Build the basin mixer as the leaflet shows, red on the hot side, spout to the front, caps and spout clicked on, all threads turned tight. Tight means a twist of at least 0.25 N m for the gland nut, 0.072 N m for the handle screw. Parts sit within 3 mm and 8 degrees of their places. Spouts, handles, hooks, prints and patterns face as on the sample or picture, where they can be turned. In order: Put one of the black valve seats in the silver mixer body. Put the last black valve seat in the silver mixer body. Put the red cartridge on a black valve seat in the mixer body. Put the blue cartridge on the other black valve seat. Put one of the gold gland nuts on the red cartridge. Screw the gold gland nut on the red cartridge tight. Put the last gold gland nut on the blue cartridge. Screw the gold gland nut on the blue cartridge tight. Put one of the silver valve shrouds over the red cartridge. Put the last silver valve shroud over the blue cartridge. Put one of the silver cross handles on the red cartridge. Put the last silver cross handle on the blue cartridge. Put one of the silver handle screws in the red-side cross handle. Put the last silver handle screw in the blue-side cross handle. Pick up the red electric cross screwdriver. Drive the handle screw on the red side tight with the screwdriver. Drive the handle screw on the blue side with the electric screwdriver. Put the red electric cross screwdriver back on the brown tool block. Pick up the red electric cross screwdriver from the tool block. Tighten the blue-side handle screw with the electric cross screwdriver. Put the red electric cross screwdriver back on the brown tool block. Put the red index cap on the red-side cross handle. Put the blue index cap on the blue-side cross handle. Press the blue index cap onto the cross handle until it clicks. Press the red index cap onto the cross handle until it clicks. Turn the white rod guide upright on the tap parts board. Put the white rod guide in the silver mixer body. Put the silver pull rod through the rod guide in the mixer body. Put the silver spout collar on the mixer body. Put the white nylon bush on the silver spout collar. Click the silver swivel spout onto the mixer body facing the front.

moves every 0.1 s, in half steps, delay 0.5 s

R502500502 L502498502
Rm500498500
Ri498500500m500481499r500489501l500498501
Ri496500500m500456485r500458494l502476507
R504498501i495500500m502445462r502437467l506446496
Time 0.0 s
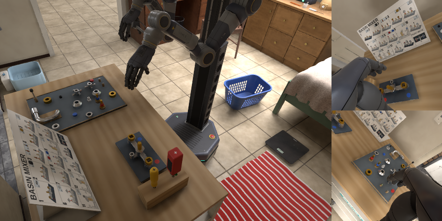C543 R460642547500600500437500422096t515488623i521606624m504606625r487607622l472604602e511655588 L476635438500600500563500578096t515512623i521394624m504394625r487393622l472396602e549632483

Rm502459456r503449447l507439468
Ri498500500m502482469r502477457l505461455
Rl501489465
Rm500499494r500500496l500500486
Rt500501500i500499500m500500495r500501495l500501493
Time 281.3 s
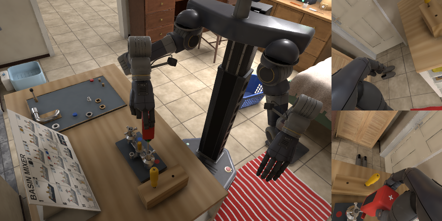C543 R489637382500600500512500401035t516521624i524571625m507571625r490543556l478542551e466634465 L596670362500600500564500577096t515512623i521394624m504394625r487393622l472396602e633686410

hold
hold
hold
hold
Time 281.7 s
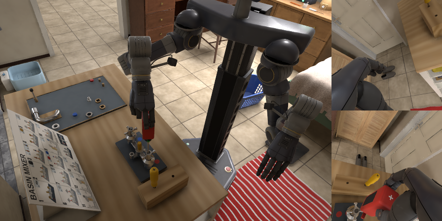C543 R489637382500600500512500401035t516521624i524571625m507571625r490543556l478542551e466634465 L596670362500600500564500577096t515512623i521394624m504394625r487393622l472396602e633686410

hold
hold
hold
hold
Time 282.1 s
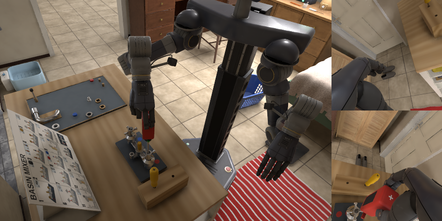C543 R489637382500600500512500401035t516521624i524571625m507571625r490543556l478542551e466634465 L596670362500600500564500577096t515512623i521394624m504394625r487393622l472396602e633686410

hold
hold
hold
hold
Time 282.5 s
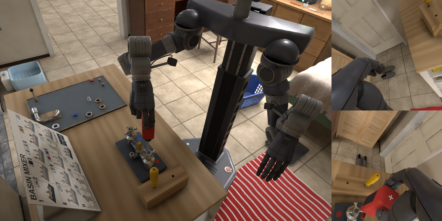C543 R489637382500600500512500401035t516521624i524571625m507571625r490543556l478542551e466634465 L596670362500600500564500577096t515512623i521394624m504394625r487393622l472396602e633686410

hold
hold
hold
hold
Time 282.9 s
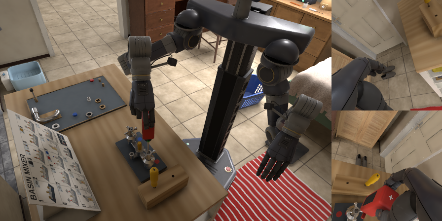C543 R489637382500600500512500401035t516521624i524571625m507571625r490543556l478542551e466634465 L596670362500600500564500577096t515512623i521394624m504394625r487393622l472396602e633686410

hold
hold
hold
hold
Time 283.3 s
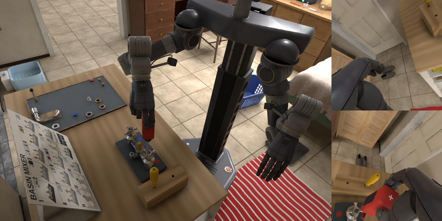C543 R489637382500600500512500401035t516521624i524571625m507571625r490543556l478542551e466634465 L596670362500600500564500577096t515512623i521394624m504394625r487393622l472396602e633686410

hold
hold
hold
hold
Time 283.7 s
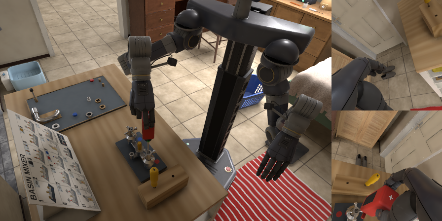C543 R489637382500600500512500401035t516521624i524571625m507571625r490543556l478542551e466634465 L596670362500600500564500577096t515512623i521394624m504394625r487393622l472396602e633686410

hold
hold
hold
hold
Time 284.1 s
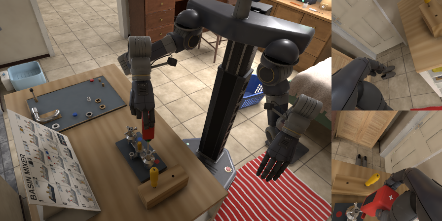C543 R489637382500600500512500401035t516521624i524571625m507571625r490543556l478542551e466634465 L596670362500600500564500577096t515512623i521394624m504394625r487393622l472396602e633686410

hold
hold
hold
hold
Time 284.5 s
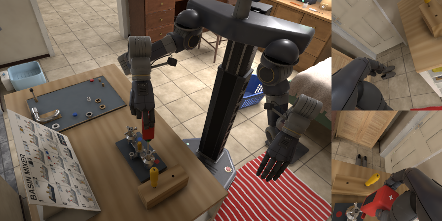C543 R489637382500600500512500401035t516521624i524571625m507571625r490543556l478542551e466634465 L596670362500600500564500577096t515512623i521394624m504394625r487393622l472396602e633686410

hold
hold
hold
hold
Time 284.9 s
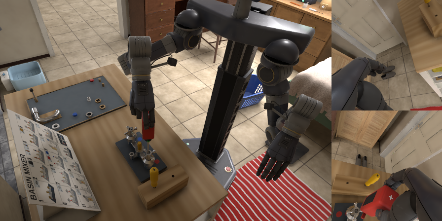C543 R489637382500600500512500401035t516521624i524571625m507571625r490543556l478542551e466634465 L596670362500600500564500577096t515512623i521394624m504394625r487393622l472396602e633686410

hold
hold
Rt505541484m498479492
hold
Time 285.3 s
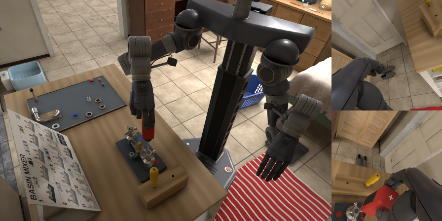C543 R489637382500600500512500401035t516521624i524571625m507571625r490543556l478542551e466634465 L596670362500600500564500577096t515512623i521394624m504394625r487393622l472396602e633686410

hold
hold
Rm499481493
hold
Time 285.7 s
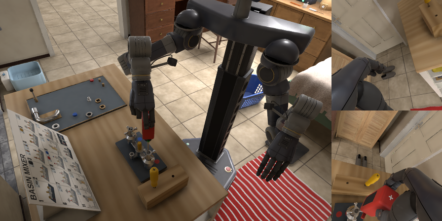C543 R489637382500600500512500401035t516521624i524571625m507571625r490543556l478542551e466634465 L596670362500600500564500577096t515512623i521394624m504394625r487393622l472396602e633686410

hold
hold
hold
hold
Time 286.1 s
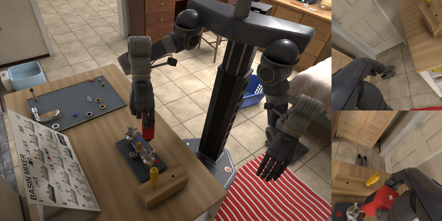C543 R489637382500600500512500401035t517521624i524571625m505571625r490543556l478542551e466634465 L596670362500600500564500577096t515512623i521394624m504394625r487393622l472396602e633686410

hold
hold
hold
Rt503541484m501481493
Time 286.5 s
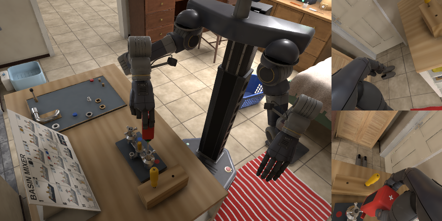C543 R489637382500600500512500401035t517521624i524572625m504571625r490543556l478542551e466634465 L596670362500600500564500577096t515512623i521394624m504394625r487393622l472396602e633686410

hold
hold
hold
hold
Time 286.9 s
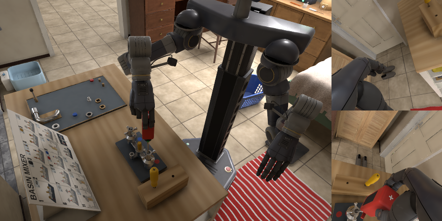C543 R489637382500600500512500401035t517521624i524572625m504571625r490543556l478542551e466634465 L596670362500600500564500577096t515512623i521394624m504394625r487393622l472396602e633686410

hold
hold
hold
hold
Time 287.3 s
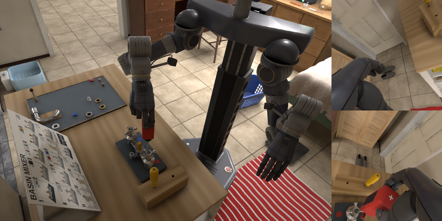C543 R489637382500600500512500401035t516521624i524572625m505571625r490543556l478542551e466634465 L596670362500600500564500577096t515512623i521394624m504394625r487393622l472396602e633686410

hold
hold
hold
Rt502541484
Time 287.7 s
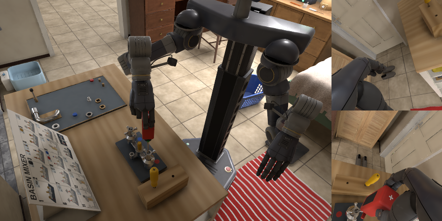C543 R489637382500600500512500401035t516521624i524571625m505571625r490543556l478542551e466634465 L596670362500600500564500577096t515512623i521394624m504394625r487393622l472396602e633686410

hold
hold
hold
hold
